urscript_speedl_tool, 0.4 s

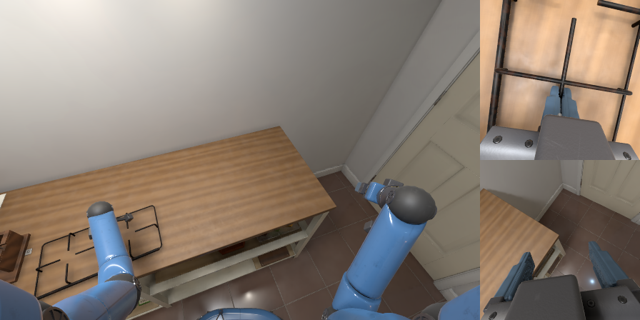R 407 552 331, 30 77 57, 88 0 -47, 86. L -544 878 298, -31 94 -14, -40 0 92, 6. Base. Head 0 50. Camera 911, 0 77 64, 100 0 0

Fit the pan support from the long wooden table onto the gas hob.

speedl(in_tool([0.000, 0.000, 0.000, 0.00, 0.00, 0.00]), a=5) # right
rq_move(22) # right
speedl(in_tool([0.016, 0.000, -0.044, 0.00, 0.00, 0.00]), a=5) # left
rq_move(254) # left
set_base([0.000, 0.000, 0.000])
set_head([0.00, 0.00])
